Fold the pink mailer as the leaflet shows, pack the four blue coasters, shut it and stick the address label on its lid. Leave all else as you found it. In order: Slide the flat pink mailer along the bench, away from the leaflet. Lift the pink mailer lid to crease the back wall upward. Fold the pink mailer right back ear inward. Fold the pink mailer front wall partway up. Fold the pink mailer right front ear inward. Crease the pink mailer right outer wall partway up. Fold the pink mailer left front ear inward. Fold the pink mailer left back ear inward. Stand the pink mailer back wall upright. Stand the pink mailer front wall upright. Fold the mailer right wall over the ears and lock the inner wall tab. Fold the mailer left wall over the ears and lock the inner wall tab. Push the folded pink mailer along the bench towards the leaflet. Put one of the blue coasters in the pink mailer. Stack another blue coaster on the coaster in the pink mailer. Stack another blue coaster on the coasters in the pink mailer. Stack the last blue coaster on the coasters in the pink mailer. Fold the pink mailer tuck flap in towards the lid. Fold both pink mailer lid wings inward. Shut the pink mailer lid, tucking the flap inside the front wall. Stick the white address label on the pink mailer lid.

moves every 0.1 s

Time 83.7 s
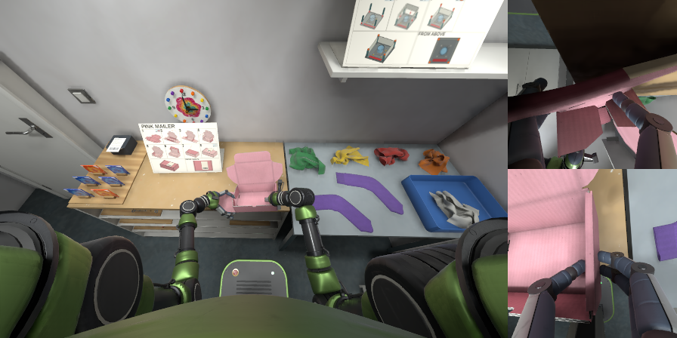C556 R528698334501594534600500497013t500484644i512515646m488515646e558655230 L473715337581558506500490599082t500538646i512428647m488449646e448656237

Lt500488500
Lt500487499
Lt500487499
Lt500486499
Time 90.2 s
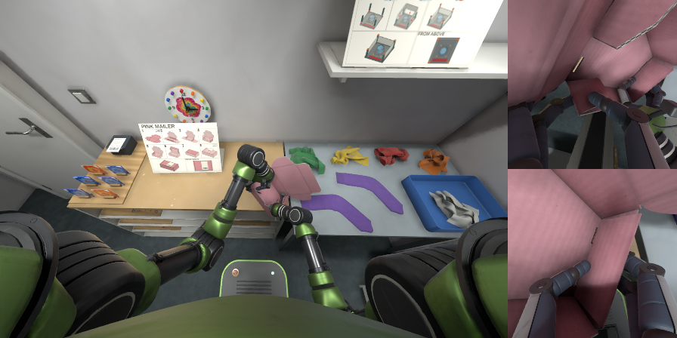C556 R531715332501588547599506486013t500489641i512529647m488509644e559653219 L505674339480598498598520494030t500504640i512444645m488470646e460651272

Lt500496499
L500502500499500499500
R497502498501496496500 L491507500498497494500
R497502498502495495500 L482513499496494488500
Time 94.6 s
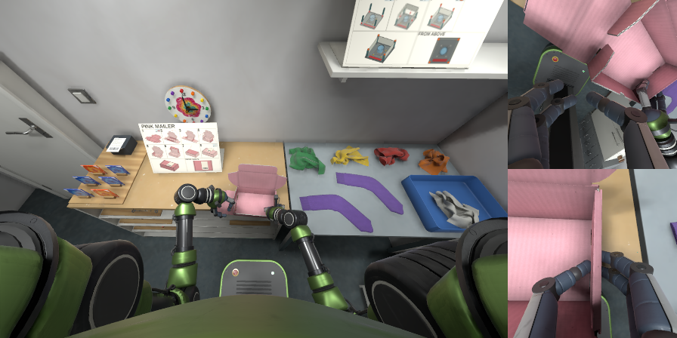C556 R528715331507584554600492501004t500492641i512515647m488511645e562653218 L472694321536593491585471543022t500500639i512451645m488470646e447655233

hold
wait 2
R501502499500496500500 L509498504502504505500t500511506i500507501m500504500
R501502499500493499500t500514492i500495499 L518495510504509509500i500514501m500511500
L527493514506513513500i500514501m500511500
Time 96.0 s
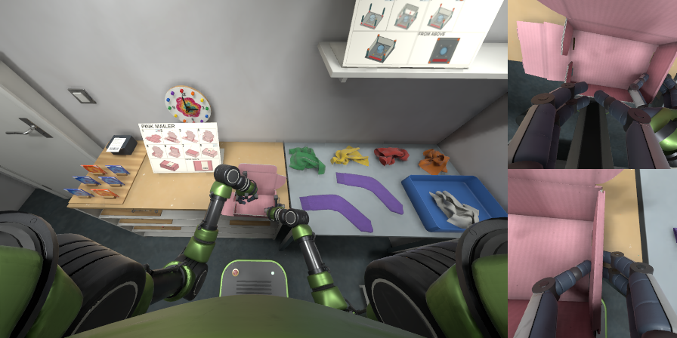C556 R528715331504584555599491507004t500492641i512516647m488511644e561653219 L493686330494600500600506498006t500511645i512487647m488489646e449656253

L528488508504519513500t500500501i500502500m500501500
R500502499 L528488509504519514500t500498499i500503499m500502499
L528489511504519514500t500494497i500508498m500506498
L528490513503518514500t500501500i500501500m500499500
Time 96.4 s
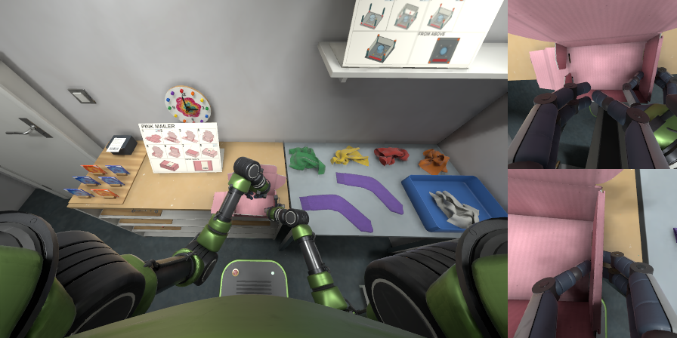C556 R528715331504584555599491507004t500492641i512516647m488511644e561653219 L502682334479597508595522477000t500506643i512490645m488493645e455654263

L529491514503518513500i500501501m500498501
L529491517503518514500t500505502
L530492519503518514500
L530493522503518515500
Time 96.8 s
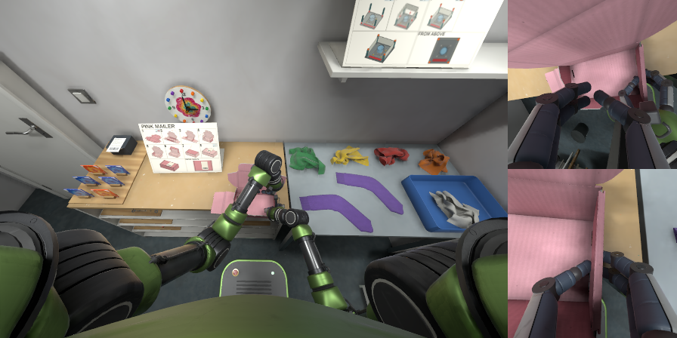C556 R528715331504584555599491507004t500492641i512516647m488511644e561653219 L511680339467593515585536461003t500511645i512490647m488490646e465650272

L530497522502517514500
L527509516502513510500
L524522508501508506500
L520533501
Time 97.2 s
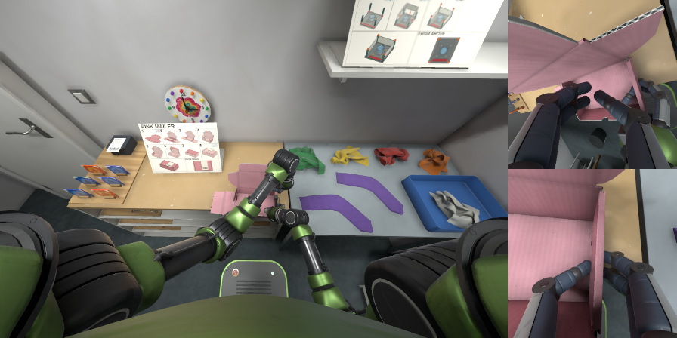C556 R528715331504584555599491507004t500492641i512516647m488511644e561653218 L520683345458588523571548449004t500511645i512490647m488490646e475645278

L518537497
L516536496
L514531496
L509521497
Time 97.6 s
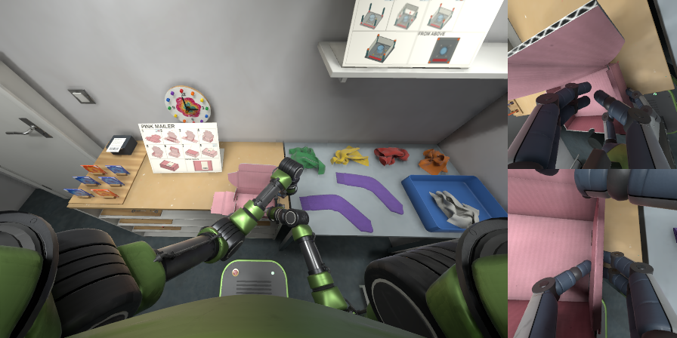C556 R528715331504584555599491507004t500492641i512516647m488511644e561653219 L526695344457587523571548449004t500511645i512490647m488490646e477644278

hold
L501503499
hold
hold
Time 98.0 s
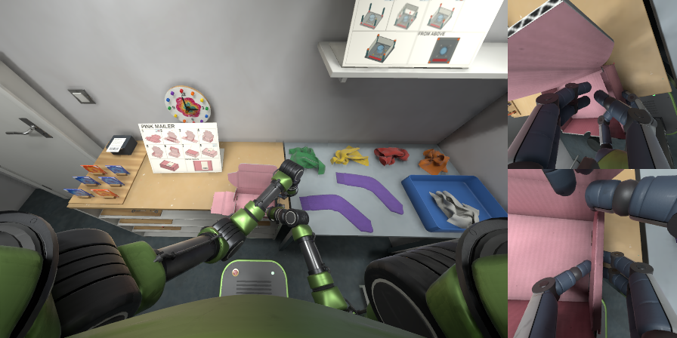C556 R528715331504584555599491507004t500492641i512516647m488511644e561653219 L527696344458588524571548449004t500511645i512490647m488490646e478644278

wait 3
L499499499
hold
hold
Rt500511494i500496499m500487495 L501506499
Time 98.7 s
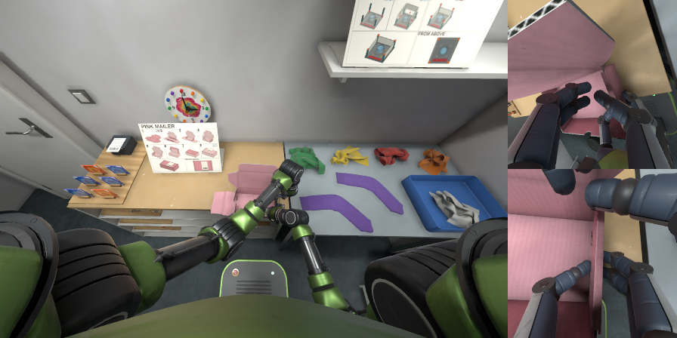C556 R528715331504584555599491507004t500492641i512516647m488511644e561653219 L527696344458588524571548449004t500511645i512490647m488490646e478644278

Rt500510495i500497499m500489495 L503513498
Rt500509496i500498500 L503513498
Rt500508496i500499500
Rm500489496
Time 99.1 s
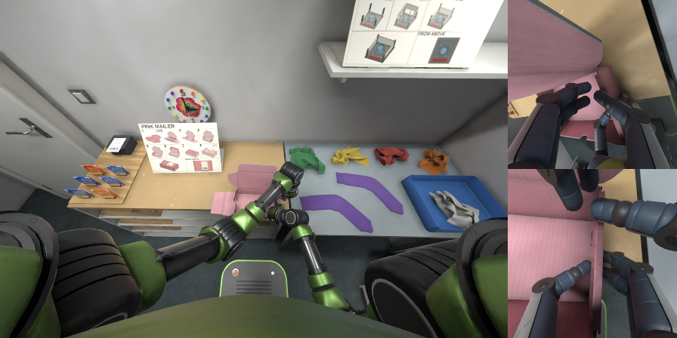C556 R528715331503584555599491507005t500492641i512516648m488511644e561653219 L528700344458588524571548449003t500510645i512490647m488490646e478644278

Lt500501501
hold
Rm500490497
L499502500t500502501
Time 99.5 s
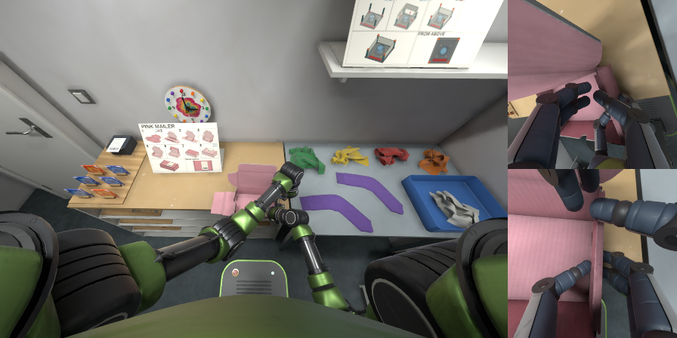C556 R528715331503584555599491507005t500492641i512516648m488511644e561653219 L528700344458588524571548449003t500510645i512490647m488490646e478644278

L499506500
L499510500
Rt500508497 L499513500t500504502
L499513500t500507503
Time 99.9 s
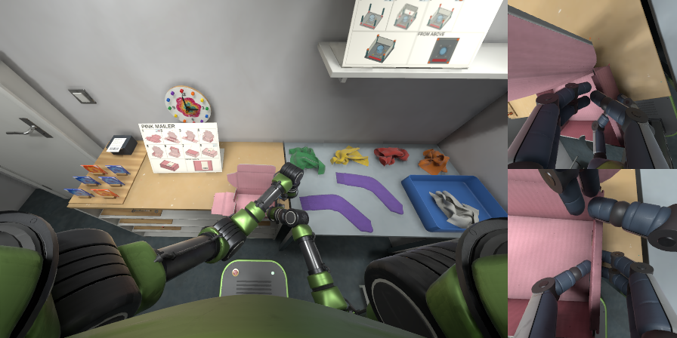C556 R528716331503584555599491507005t500492641i512516648m488511645e561653219 L528701344458588524571548449000t500504642i512490647m488490646e478644279

Lt500510504
Lt500514506
L497508501t500516507
Lt500519508
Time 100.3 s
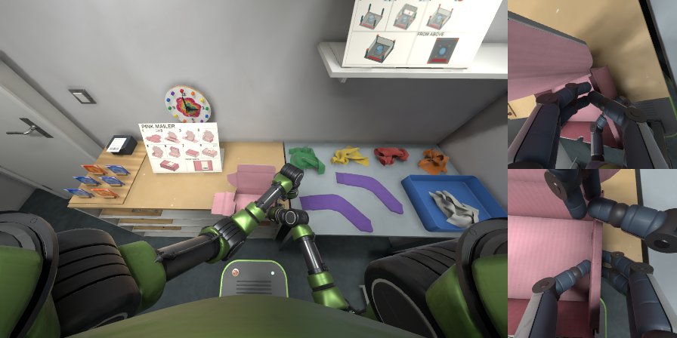C556 R528716332503584555599491507005t500491642i512516648m488511645e561653220 L529702344458588524571548449000t500502641i512490647m488490646e478644279

Lt500521508
Lt500523509
Lt500525509
Lt500526509
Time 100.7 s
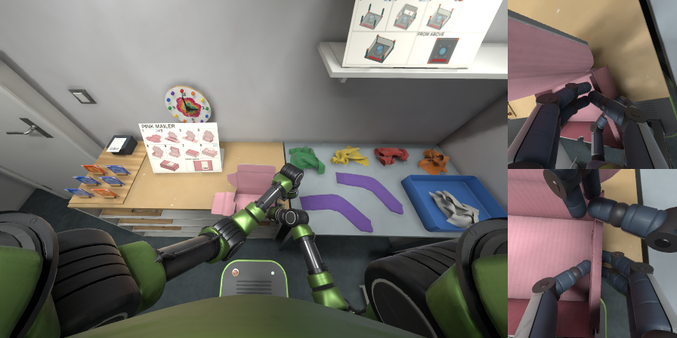C556 R528716332503584555599491507005t500491642i512516648m488511645e561653220 L529702344458588524571548449000t500503642i512490647m488490646e478644279

Lt500528509
Rt500507497m500492497 Lt500530509
Rt500502499i500499500m500497499 Lt500531509
Rt500499500i500501500m500501500 Lt500532509
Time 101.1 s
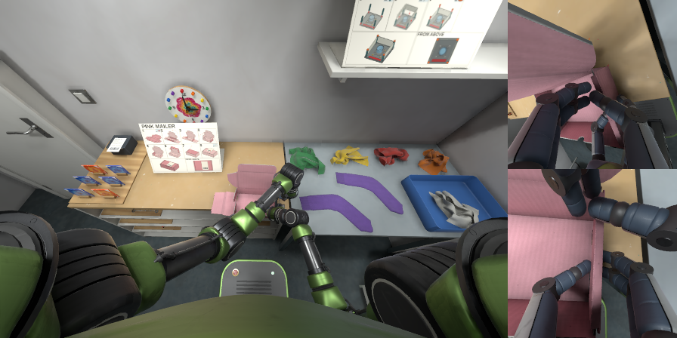C556 R528716332504583555599491507005t500491642i512517648m488511645e561653220 L529702344458588524571548449000t500504642i512490647m488490646e479644279

Rt500498500i500502500m500502500 Lt500533509
Rt500497500i500504500m500503500 Lt500534508
Rt500496500i500505500m500504500 Lt500535508
Rt500491502i500505499m500508501
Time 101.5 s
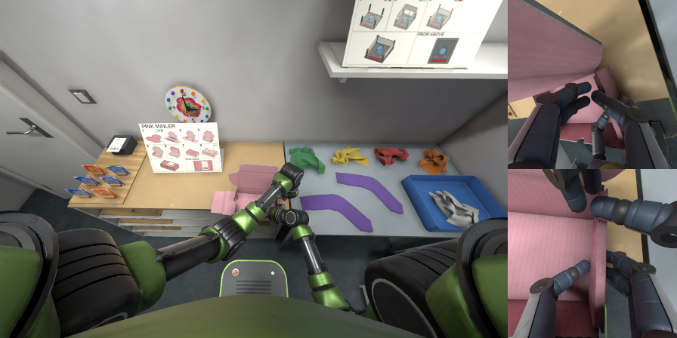C556 R528716331503584555599491507012t500488642i512520648m488514645e561653220 L529701345459588525572548449000t500507644i512490647m488490646e479644279

Rt500491503i500503499m500509502 Lt500534507
Rt500491503i500501499m500510502
Rt500490503m500504501 Lt500534507
Rt500489503m500501500
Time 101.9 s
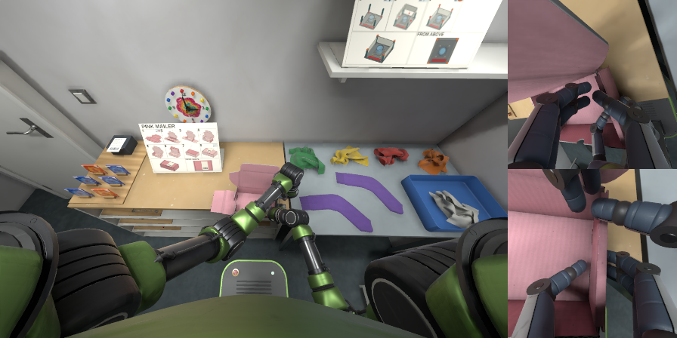C556 R528716332503584555599491507022t500484643i512523647m488523647e561653219 L529701345459588525572548449001t500509644i512490647m488490646e478644279

Rt500489503m500498500
Rt500488503
Rt500488503 L497514499t500534506
L498516499
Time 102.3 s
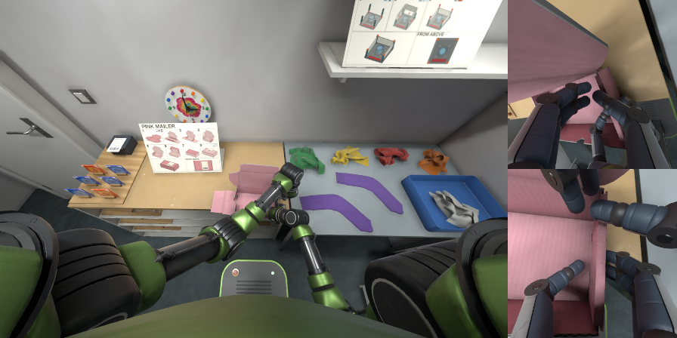C556 R528715332503583555599491507026t500479644i512522647m488522647e561653219 L529701345459588525572548449002t500509644i512490647m488490646e478644279

Rt500489503
L498515499t500535507
Lt500536507
hold
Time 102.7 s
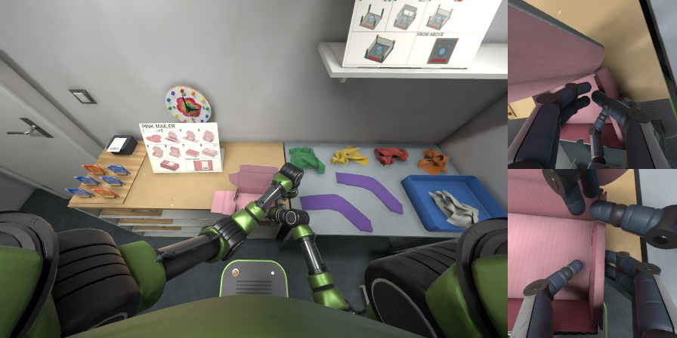C556 R528715332503583555599491507028t500477645i512522647m488522647e561653220 L529702345459588525572548449000t500507643i512490647m488490646e479644280

Rt500491502
hold
hold
L498509499
L498505499
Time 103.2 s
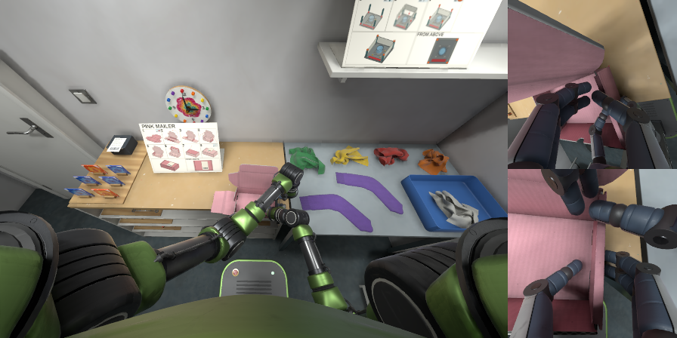C556 R528715332503583555599492507028t500477646i512522647m488522647e561653220 L529702345459588525572548449000t500508643i512490647m488490646e479644280

L498500499
L499495498t500535507
L500490497
Rt500493502 L500487497t500527504
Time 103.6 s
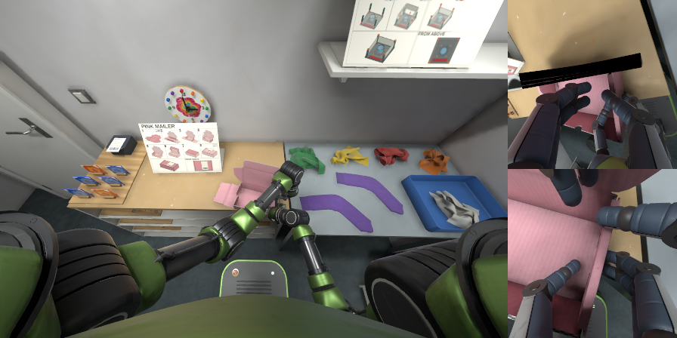C556 R528715331503584555599492507031t500474646i512522647m488522647e561653219 L528698344458588524571548449015t500522649i512490647m488490646e478644279

Rt500495502 L500490498t500519502
Ri500498500 L500494498t500510501
Rt500496501 Lt500502500
Rt500497500i500497499 Lt500495499
